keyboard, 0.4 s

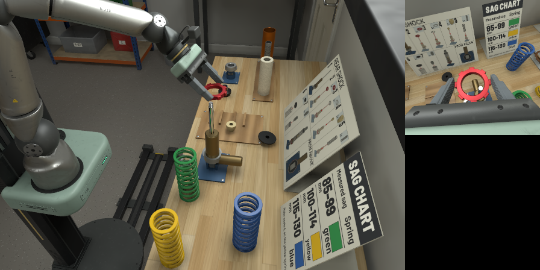R 9 484 718, 67 69 -27, -38 1 -92, 73. Camera 800, -3 68 74, 100 4 0

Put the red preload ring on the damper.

> a9 f6 s11 q1 x13
